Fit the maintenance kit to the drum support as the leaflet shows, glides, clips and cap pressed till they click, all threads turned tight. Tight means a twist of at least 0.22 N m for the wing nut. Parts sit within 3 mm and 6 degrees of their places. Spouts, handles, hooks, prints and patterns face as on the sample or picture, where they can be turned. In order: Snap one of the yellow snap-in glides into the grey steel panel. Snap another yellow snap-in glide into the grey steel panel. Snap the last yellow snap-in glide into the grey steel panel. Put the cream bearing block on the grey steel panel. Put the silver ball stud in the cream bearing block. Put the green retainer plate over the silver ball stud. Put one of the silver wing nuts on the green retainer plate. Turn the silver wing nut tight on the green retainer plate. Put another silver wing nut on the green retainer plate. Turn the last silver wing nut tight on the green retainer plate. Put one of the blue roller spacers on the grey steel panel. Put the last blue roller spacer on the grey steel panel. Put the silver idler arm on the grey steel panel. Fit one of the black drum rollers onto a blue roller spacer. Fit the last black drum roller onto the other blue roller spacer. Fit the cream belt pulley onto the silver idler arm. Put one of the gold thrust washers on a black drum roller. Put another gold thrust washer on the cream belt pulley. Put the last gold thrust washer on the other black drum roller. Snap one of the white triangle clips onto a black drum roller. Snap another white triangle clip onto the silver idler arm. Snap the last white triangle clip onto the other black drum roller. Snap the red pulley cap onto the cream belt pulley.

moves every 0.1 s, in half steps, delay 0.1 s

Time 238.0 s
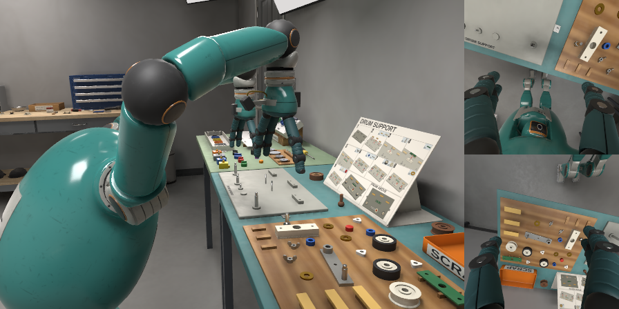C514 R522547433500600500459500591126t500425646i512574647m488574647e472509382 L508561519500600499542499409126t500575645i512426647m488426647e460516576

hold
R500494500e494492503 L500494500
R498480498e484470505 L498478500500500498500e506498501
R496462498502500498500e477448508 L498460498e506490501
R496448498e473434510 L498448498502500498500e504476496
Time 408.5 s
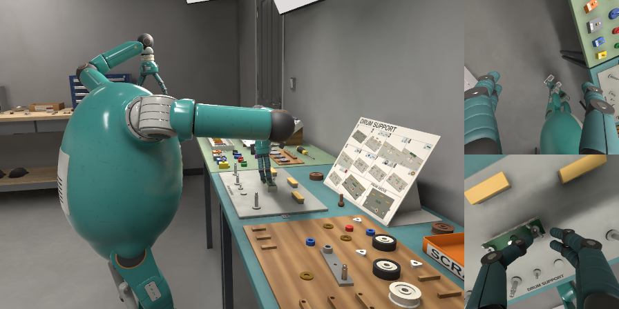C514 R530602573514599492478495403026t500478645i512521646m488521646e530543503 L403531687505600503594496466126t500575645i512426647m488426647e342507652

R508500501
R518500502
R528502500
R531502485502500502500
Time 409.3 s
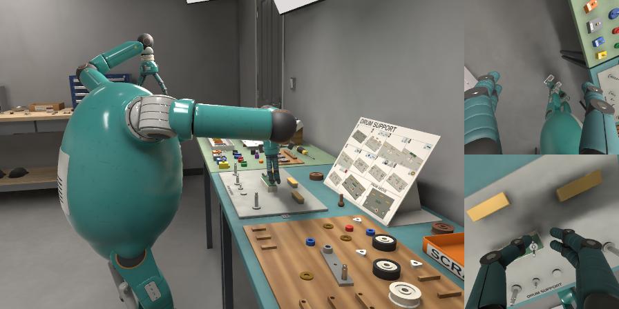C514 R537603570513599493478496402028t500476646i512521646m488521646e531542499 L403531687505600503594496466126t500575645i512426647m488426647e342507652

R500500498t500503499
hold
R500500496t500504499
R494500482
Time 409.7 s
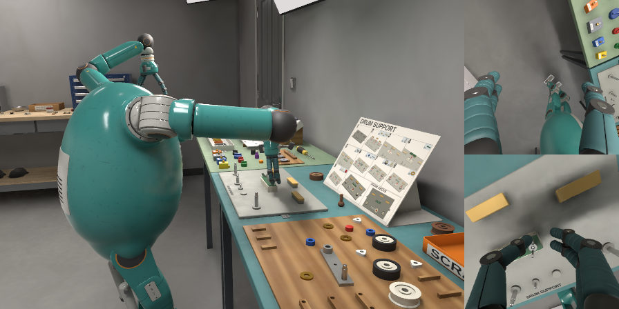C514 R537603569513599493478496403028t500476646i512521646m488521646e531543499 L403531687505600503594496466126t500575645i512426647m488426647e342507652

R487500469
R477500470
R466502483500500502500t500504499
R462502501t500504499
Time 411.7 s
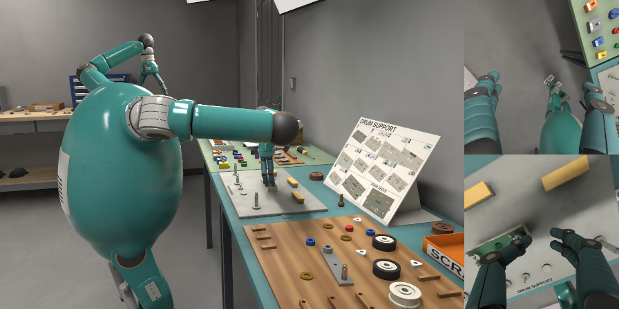C514 R531603565511599494478497403027t500478645i512521646m488521646e531543493 L404531687505600503594496466126t500575645i512426647m488426647e342507652

R489500537
R507500538500500502500
R523500530t500497501
R534500517t500495502
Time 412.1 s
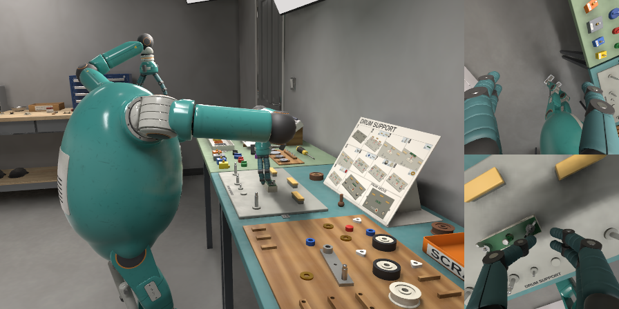C514 R530603571510599494478496403021t500483644i512521646m488521646e531544500 L403531687505600503594496466126t500575645i512426647m488426647e342507652

R538500503t500493502
R537500483502500500500t500493502
R527500468t500495502
R511500461t500498501
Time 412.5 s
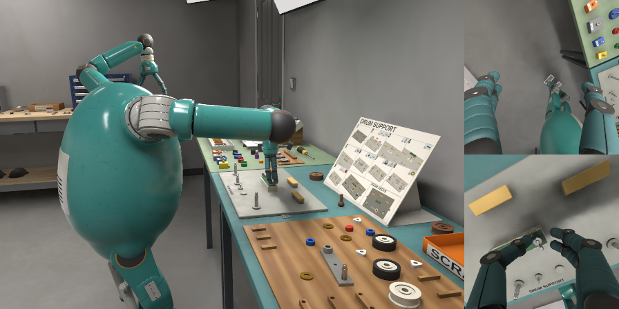C514 R536603571509599495479497402029t500476646i512521646m488521646e531543500 L403531688505600503594496466126t500575645i512426647m488426647e342507652

R493500462
R477502470t500503499
R466502483498500502500t500505499
R462502499t500507498
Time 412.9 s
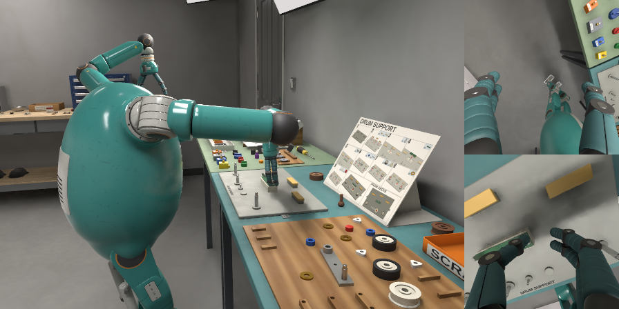C514 R534603564510599495478497402032t500472647i512521646m488521646e531543493 L403531687505600503594496466126t500575645i512426647m488426647e342507652

R461502515t500507499
R475502530500498502500t500504499
R491500537
R509500535
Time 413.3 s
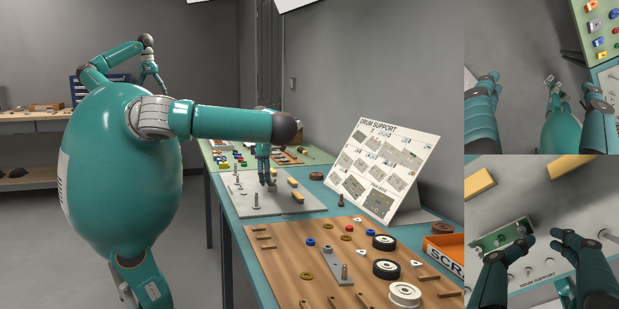C514 R528603568509599495478497402022t500482644i512521646m488521646e531544496 L403531687505600503594496466126t500575645i512426647m488426647e342507652

R525500530t500496501
R533500515502500500500t500494502
R538498501t500493502
R536500481t500493502
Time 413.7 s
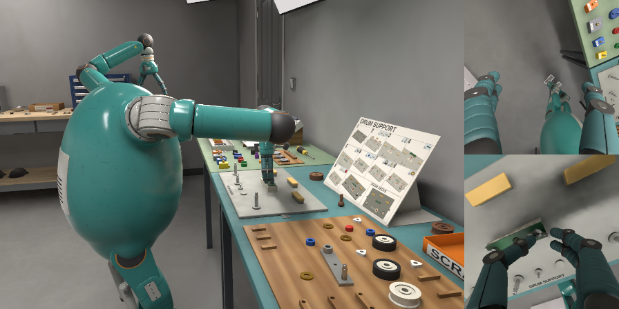C514 R533603573508600495479497402023t500481645i512521646m488521646e531544501 L403531687505600503594496466126t500575645i512426647m488426647e342507652

R525502468t500495501
R509502461500500502500
R493502460t500501500
R477502468t500503499
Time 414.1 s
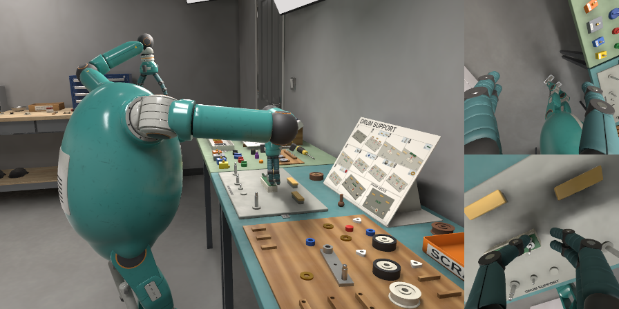C514 R536603567507600496479498402032t500472647i512521646m488521646e531543496 L403531687505600503594496466126t500575645i512426647m488426647e342507652

R466502481t500506499
R462502497t500507498
R463502515500500502500t500507499
R475502530t500504499
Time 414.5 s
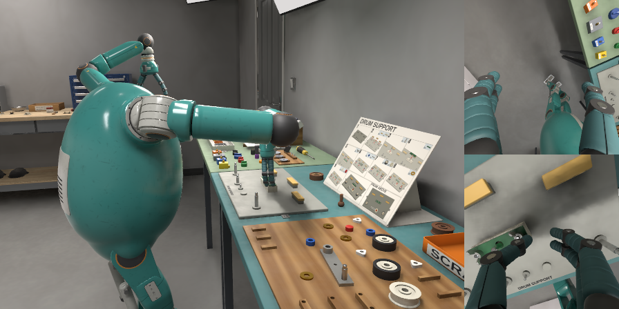C514 R531603565508600496478498402026t500478645i512521646m488521646e531544492 L403531687505600503594496466126t500575645i512426647m488426647e342507652

R489500537
R509500535500500502500t500498501
R524500528t500496501
R535500513t500494502
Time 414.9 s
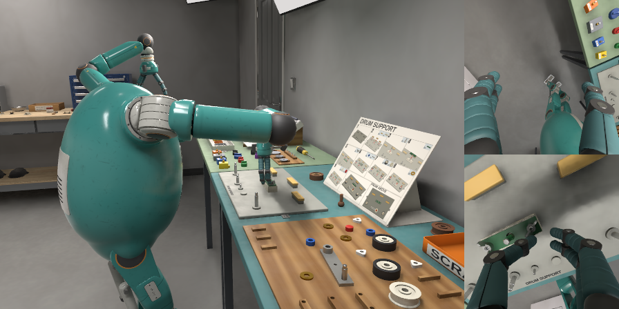C514 R530603572506600496479497402020t500484644i512521646m488521646e531544499 L403531687505600503594496466126t500575645i512426647m488426647e342507652

R538500499t500493502
R533500481t500493502
R524502472500500500500t500494502
R514504477
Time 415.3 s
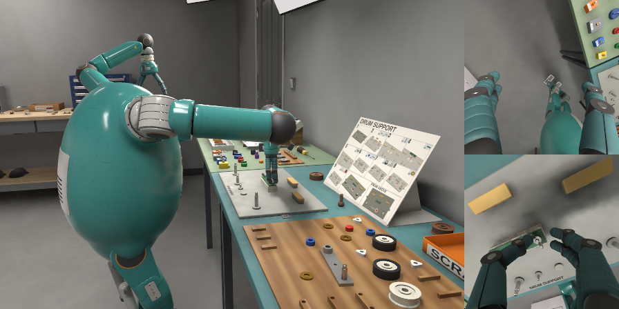C514 R536602571506600497479498402028t500476646i512521646m488521646e531544499 L403531687505600503594496466126t500575645i512426647m488426647e342507652

hold
Rt500502499
Rt500503499
Rt500504499
